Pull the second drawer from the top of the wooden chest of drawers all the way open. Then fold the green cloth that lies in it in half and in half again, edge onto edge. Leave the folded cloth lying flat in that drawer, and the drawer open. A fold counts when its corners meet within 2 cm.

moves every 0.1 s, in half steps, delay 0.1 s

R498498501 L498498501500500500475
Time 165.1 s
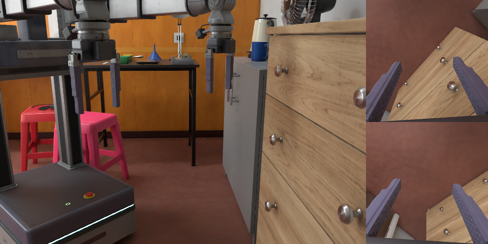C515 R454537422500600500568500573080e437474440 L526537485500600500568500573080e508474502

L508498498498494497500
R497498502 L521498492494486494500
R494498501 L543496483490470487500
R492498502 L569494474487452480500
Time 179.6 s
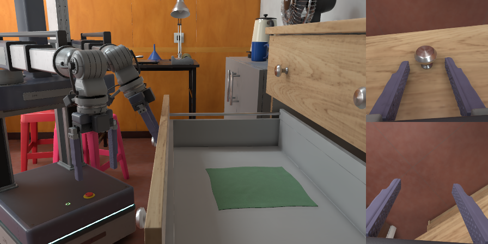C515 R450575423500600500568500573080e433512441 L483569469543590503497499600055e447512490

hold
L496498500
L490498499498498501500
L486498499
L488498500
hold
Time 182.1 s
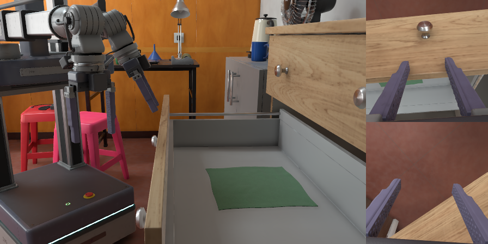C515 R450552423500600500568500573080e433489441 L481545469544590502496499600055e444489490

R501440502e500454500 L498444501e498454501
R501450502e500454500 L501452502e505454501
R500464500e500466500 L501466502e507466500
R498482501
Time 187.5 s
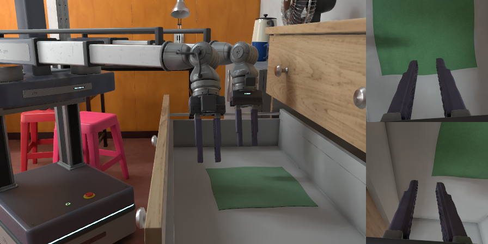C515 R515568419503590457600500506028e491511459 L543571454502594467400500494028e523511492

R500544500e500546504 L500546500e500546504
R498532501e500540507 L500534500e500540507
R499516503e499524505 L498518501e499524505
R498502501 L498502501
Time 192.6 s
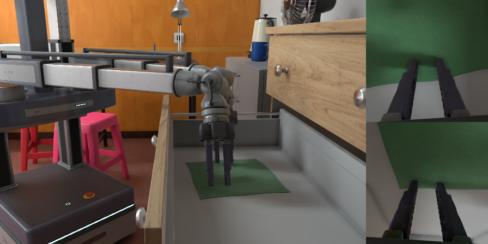C515 R522584425503589455600500506028e497528464 L528587469503594466400500493028e509528506

R514498512 L466498533
R510498508 L474498523
R506498506 L483498515
L491498508
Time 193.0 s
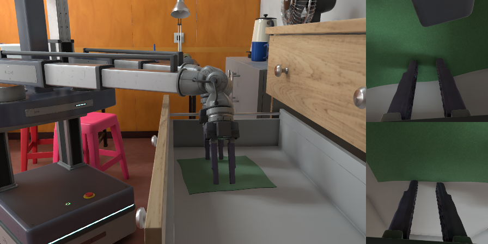C515 R525584427503589455600500506028e500528466 L523587474503594466400500493028e503528512

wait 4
R500496500
hold
R501498502
hold
hold
hold
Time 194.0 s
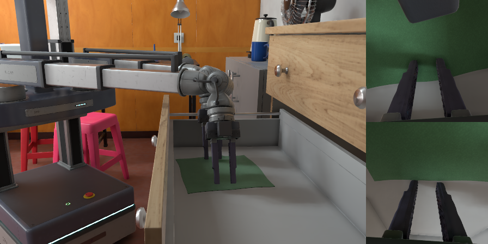C515 R525584428503589455600500506028e501528467 L522587475503594466400500493028e502528513

R505498501500496500500 L498498501498496501500
R515500505503494501500 L498496501496492500500
R523504507505488501500 L498494501495488499500
R526504508508484502500 L497492499493486500500
R518502506507486500500 L497492499496488500500
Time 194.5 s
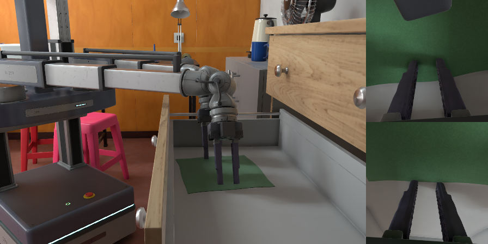C515 R528585429504590457599500511028e503528466 L522587475504593464401500488028e501528515

R507500503504492500500 L498494501497492499500
R500498500503496501500
hold
hold
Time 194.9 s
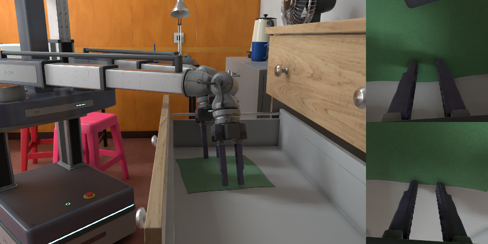C515 R530586429507592461598500518028e504528465 L522586475507592462402500482028e499528516

hold
hold
L500496500
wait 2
R498498501 L500498500
L500500500
R498502501 L500502500
R500504500 L498504501
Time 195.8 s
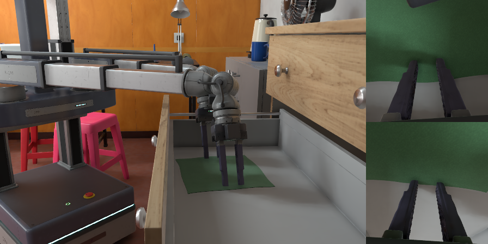C515 R530586429507592461598501518028e504528465 L522586475507592462402500482028e499528515

R500504500 L498504501
hold
hold
hold
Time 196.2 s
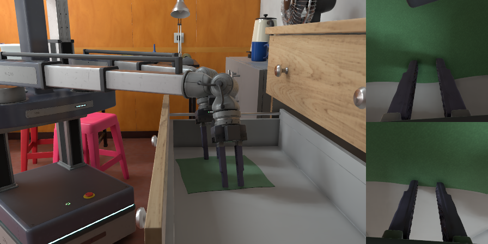C515 R530587429507592461598501518028e504529465 L522587475507592461402500482028e499529516

R500500500502500499500
R500502500504500500500
hold
hold
hold
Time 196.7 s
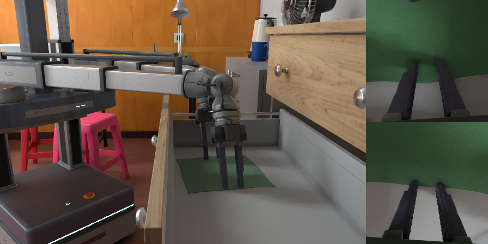C515 R530587429507592462598500518028e504529464 L522587475507592462402500482028e499529516

hold
hold
L502500499
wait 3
R500500500500500500495 L502502499501500502495
hold
hold
L499500498500500500495
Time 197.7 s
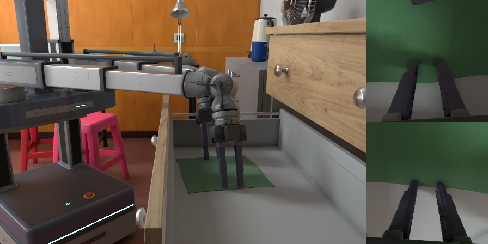C515 R530587429507592462598500518028e504529464 L522587475506592462402499482027e500529515

R500500500500500500495
R500500500500500500495 L498500497501500502495
R500500500500500500495
R499500498500500500495 L499500498503500501495
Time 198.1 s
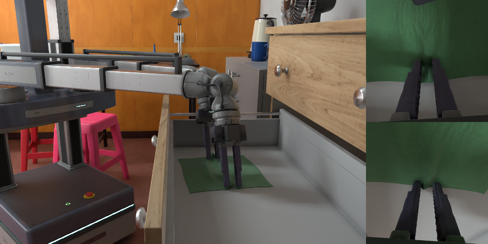C515 R530587429507592462598500518018e504529464 L522587475507592462402500482015e500529516

R499500498500500500495
R500500500500500500496 L499500498500502500497
R502500499500500500497
R502500499500500500497 L499500498501500502497
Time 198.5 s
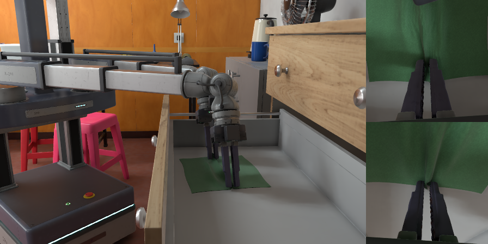C515 R530587429507592462598500518009e503529464 L522587475507592462402500482007e500529515

hold
hold
hold
R500490500500500500497e500492500 L500492500500500500497e499492498
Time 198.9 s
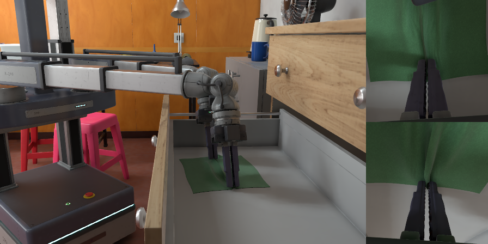C515 R530587429507592462598500518005e504529464 L522587475506592462402500482002e500529515

R500476500e500478500 L500478500e499478498
R500464500e500466500 L499466498e499466498
R498466501e500470500 L497466499500500500505e499470498
hold
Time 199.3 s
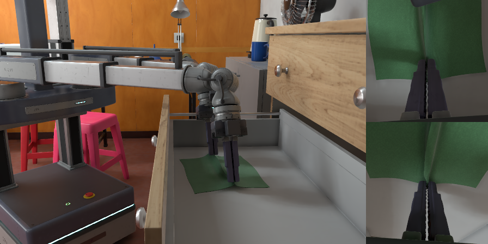C515 R530583429507592462598500518003e504525464 L522583475506592462402500482002e500525515

R498494501500500500505
hold
hold
R500496500
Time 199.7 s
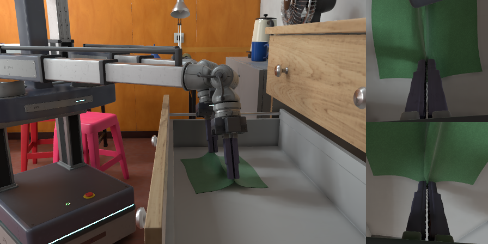C515 R530582429507592462598500518003e504524464 L522582475506592462402499482002e500524515

hold
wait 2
R497496499500498496500 L498496501501498497500
R497496499501496490500 L498496501502498492500
R498494501504492479500 L500494500501494486500
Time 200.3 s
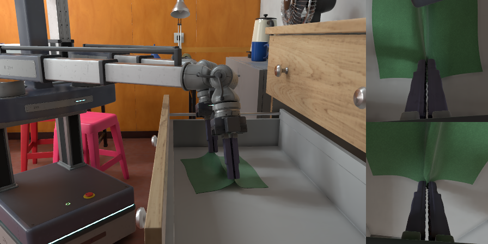C515 R531582429508592462598499518003e503524464 L522582475507592462402500482002e499524515

R502490503506488471500 L501490502499492479500
R507484503506484468500 L505484504497490476500
R513480506507484465500 L510480505496490474500
R522476510507484465500 L520476509492488472500
